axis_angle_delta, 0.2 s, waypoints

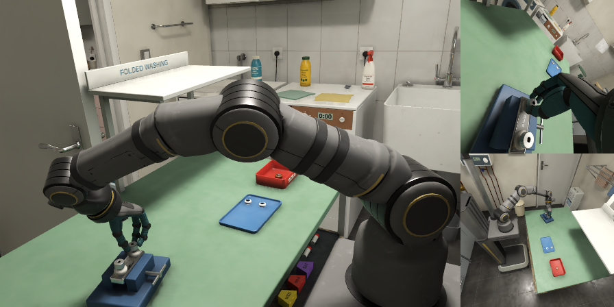R 537 101 85, 0 0 -100, -9 -100 0, 13, tips 12 25 105, 20 50 105, 5 51 105. Base. Camera 35 534 512, 48 -80 -36, -87 -49 -6

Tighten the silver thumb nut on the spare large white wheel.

position: -0.1 0.0 0.0; rotation: 0.05 0.07 -1.00 5.5; gripper: 1.5; thumb: 0.1 -0.1 0.0; index: 0.0 0.2 0.0; middle: 0.0 0.1 0.0
base: 0.0 0.0 0.0
